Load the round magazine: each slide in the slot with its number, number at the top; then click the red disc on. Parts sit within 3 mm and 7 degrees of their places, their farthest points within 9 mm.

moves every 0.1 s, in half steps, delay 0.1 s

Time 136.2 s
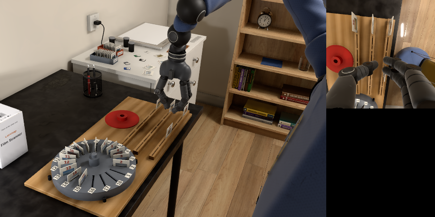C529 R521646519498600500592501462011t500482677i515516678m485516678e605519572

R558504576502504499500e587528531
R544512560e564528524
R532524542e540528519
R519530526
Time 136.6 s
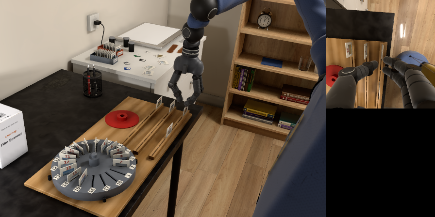C529 R533648535498600500592502460011t500482677i515516678m485516678e625525580

R511534513
R503528503502502499500
R502520499
R501510497
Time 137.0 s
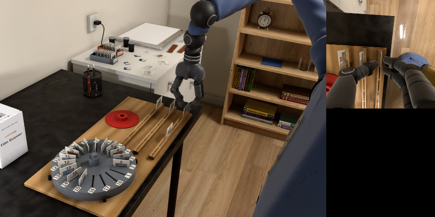C529 R535656538499600501591501459011t500482677i515516678m485516678e626529582

hold
R499498498
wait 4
Rt500505500i500496501m500494500
hold
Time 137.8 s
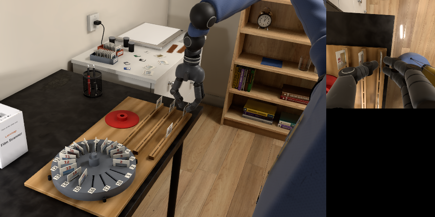C529 R535657538499600501591502459011t500482677i515516678m485516678e626530583

Rt500505500i500496500m500494499
Rt500505500i500494500m500494500
R501494497t500505500i500494500m500496500
R501484497t500501500i500499500m500499500
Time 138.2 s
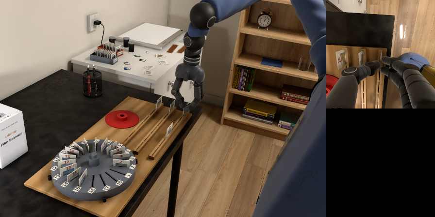C529 R535657538499600501591502459001t500488677i515512678m485510678e626530583

R499468498t500505497i500498498m500496497
R499446498t500509495i500495496m500493496e520476490
R498432494t500512494i500492496m500491495e522468485
R493436483500498500500t500510495m500492496e510472484
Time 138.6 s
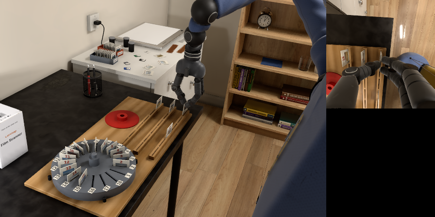C529 R535650538499600501591502459000t500489676i515511678m485509678e628527581

R485454471500496500500i500492497m500491497e489478487
R471472455499494498500e462478485
R456484434497490499500t500510496e438478482
R446494416498488501500e419480475
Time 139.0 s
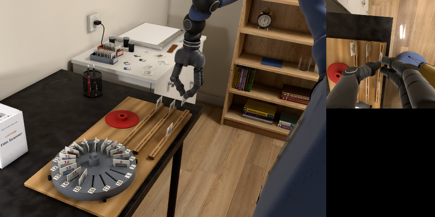C529 R531640532499600501592502462000t500490676i515510678m485509678e625520577

R440496404498486501500e407480471
R437498400497486499500e401484466
R435498399496486501500e403488464
R437498400496486501500e408492462
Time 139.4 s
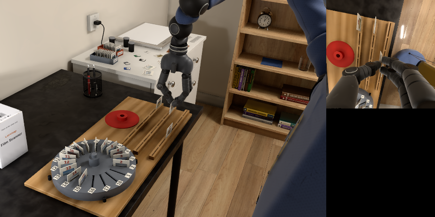C529 R518639513499600499596500471000t500490676i515510678m485508678e604515569

R437498400496486501500e407494458
R435498401496488501500e408498456
R435498399496486501500e409498451
R437498400496486501500e412500448
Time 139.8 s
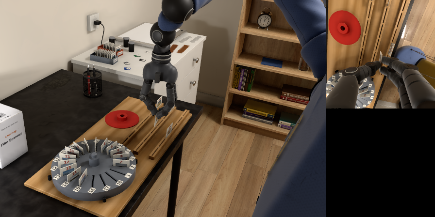C529 R504640491500600497598500481000t500490676i515510678m485508678e583512558

R435498401496486501500e415504445
R435498401496486501500e419506442
R435498401496486501500e419508437
R435498401496486501500e421508435
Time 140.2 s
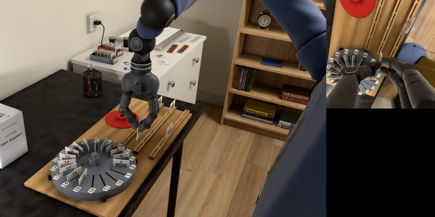C529 R490640470500600495600499492000t500490676i515510678m485508678e563511544

R435498401496486501500e426508431
R437498400498486501500
R440498402498488501500
R443504411496488501500
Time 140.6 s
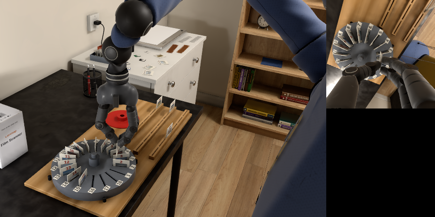C529 R476640448502600494600498502000t500490676i515510678m485508678e546512528

R452512427496490501500e448518443
R466520446498492501500
R477524459
R486526475499498503500
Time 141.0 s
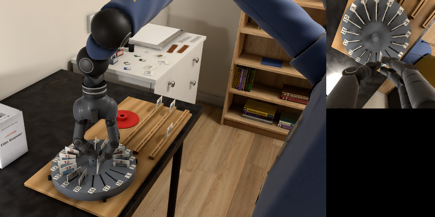C529 R466642432503600492599498510000t500490676i515510678m485508678e535515514

R491522486
R498514492
R499508496500498500500
hold
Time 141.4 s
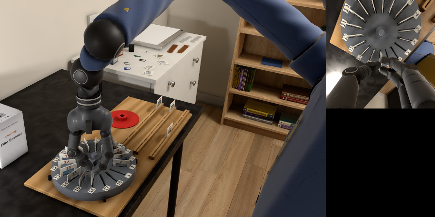C529 R463647428502600492599499511000t500490676i515510678m485508678e531518511

R502500499500500500500
hold
hold
hold
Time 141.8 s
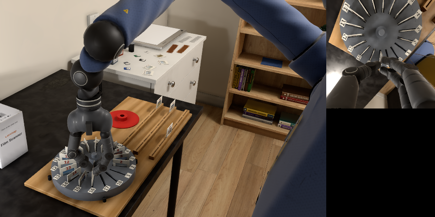C529 R463648429502600492599499512000t500490676i515510678m485508678e530519512

R499500498
R499504498500502500500
R500506500
R501508502500502500500
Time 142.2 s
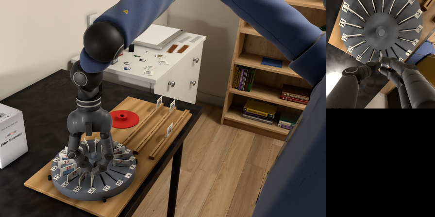C529 R463649429502600492599499511000t500490676i515510678m485508678e530519512

R501508502
R501508497504500501500
R500508494509500501500m500491495
R501508491509500501500
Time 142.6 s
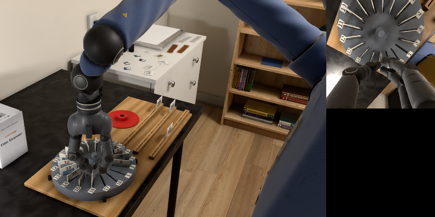C529 R463651429502600493599499510000t500490676i515510678m485508678e529520511

R500508494509500501500
R500510494507500502500
R500510494504502501500
R501510496504502499500
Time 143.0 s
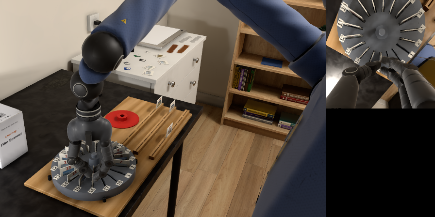C529 R463653428501600499599499510000t500490676i515510677m485509678e527519506

R501510497
R499510498
R500506500
hold
